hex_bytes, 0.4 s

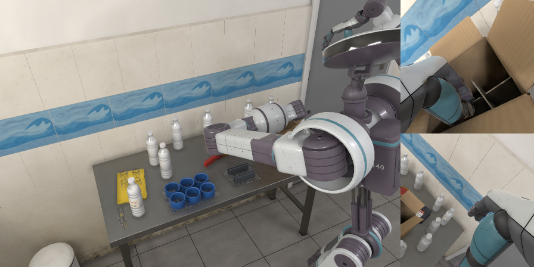R 661 553 1533, 0 100 0, -67 0 74, 119, tips 21 -14 152, 30 130 154, 6 130 155. L 347 966 1416, -12 99 3, 55 9 -83, 0, tips 22 -47 152, 31 -64 154, 5 -64 154. Base. Camera 1942, -3 55 83, 100 5 0

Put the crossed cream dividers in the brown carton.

80080080080080080000080080080080080080080080080080B8168E1800800800FFF800800800800800800800800800800800800
